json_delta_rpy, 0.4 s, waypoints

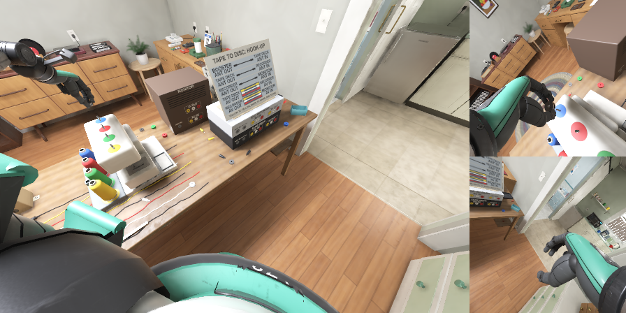R 314 -398 544, 14 0 -99, 99 0 14, 44, tips 16 17 125, 24 76 125, 6 76 125, -10 40 66, -21 39 59. L 408 742 325, 2 -1 -100, -77 -64 -1, 17, tips 15 -29 124, 24 -59 125, 6 -63 125, -10 -43 56, -22 -42 51. Base. Head 20 48. Camera 93 27 644, 59 23 -77, 34 -94 -2

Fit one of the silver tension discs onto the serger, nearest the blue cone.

{"right": {"position": {"x": 0.0, "y": -0.2, "z": -0.1}, "grip": 0.46, "thumb": {"thumb_x": 0.0, "thumb_y": -0.2, "thumb_z": 0.0}, "index": {"index_x": 0.0, "index_y": 0.1, "index_z": 0.0}, "middle": {"middle_x": 0.0, "middle_y": -0.4, "middle_z": 0.0}, "ring": {"ring_x": -0.1, "ring_y": 0.1, "ring_z": -0.7}, "little": {"little_x": 0.5, "little_y": -0.2, "little_z": -0.1}}, "left": {"position": {"x": -2.3, "y": 11.1, "z": -26.0}, "rotation": {"roll": 0.4, "pitch": -0.1, "yaw": 0.5}, "grip": 0.03, "thumb": {"thumb_x": 0.0, "thumb_y": -9.0, "thumb_z": -2.0}, "index": {"index_x": -1.0, "index_y": 2.5, "index_z": 0.0}, "middle": {"middle_x": -0.2, "middle_y": 6.3, "middle_z": -2.6}, "ring": {"ring_x": -0.4, "ring_y": 0.5, "ring_z": 0.4}, "little": {"little_x": 0.3, "little_y": 0.0, "little_z": -0.1}}}
